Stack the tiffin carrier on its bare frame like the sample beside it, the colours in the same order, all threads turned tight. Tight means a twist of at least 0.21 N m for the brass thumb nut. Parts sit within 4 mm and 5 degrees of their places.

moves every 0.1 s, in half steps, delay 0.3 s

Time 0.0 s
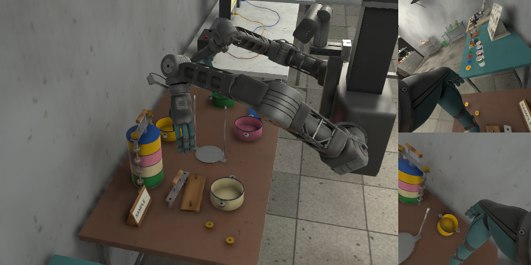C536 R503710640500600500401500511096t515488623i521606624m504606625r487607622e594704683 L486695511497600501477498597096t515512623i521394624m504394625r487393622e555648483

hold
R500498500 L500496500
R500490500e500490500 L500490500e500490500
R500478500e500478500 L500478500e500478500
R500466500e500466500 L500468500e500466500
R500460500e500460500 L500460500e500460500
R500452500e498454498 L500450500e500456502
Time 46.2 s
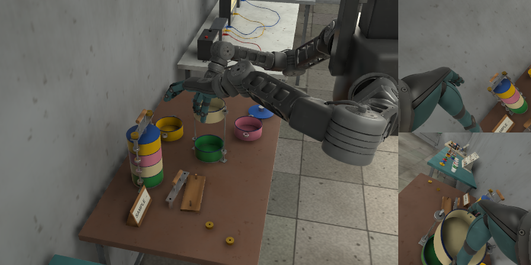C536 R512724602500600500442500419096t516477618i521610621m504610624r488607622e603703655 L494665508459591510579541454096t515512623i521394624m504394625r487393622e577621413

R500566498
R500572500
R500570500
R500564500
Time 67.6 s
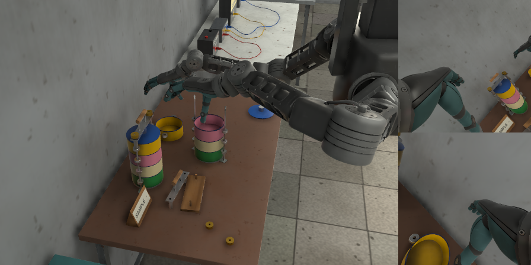C536 R463741645485599505401485506096t515470612i521624612m504625613r488625610e583706635 L494665508459591510579541454096t515512623i521394624m504394625r487393622e577621413

R507550493
R503532496498502498500
R500516498
hold
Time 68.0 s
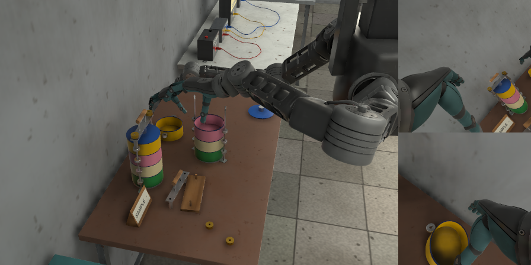C536 R468756641500600501402500522096t515470612i521624612m504625613r488625610e581708630 L494665508459591510579541454096t515512623i521394624m504394625r487393622e577621413

hold
hold
R500506500
R500514500
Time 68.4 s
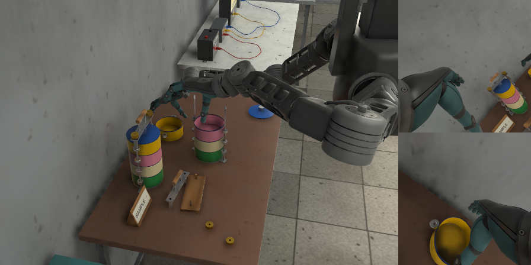C536 R468759641501600500402500522096t515470612i521624612m504625613r488625610e581708629 L494665508459591510579541454096t515512623i521394624m504394625r487393622e577621413

R500528500502498500500
R500542500
R500548500
R500546500
R500534500
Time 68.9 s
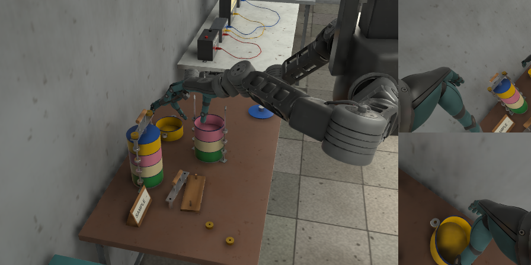C536 R468763641500600501402500521096t515470612i521624612m504625613r488625610e581708628 L494665508459591510579541454096t515512623i521394624m504394625r487393622e577621413

R500522498
R500510500
hold
hold
